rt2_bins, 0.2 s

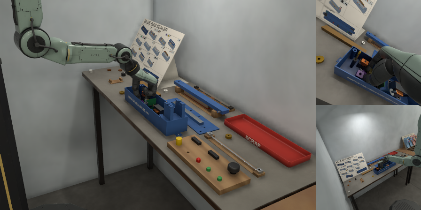R 509 21 36, -3 9 -100, 99 -11 -4, 6, tips 19 38 149, 21 74 150, 8 52 89, -13 48 80. Base. Camera -225 -1154 671, 51 74 -43, 83 -56 2

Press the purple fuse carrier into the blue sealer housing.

0 129 128 126 128 128 128 239 128 128 128 128 128 128 128 128 128 128 128 128 128 128 128
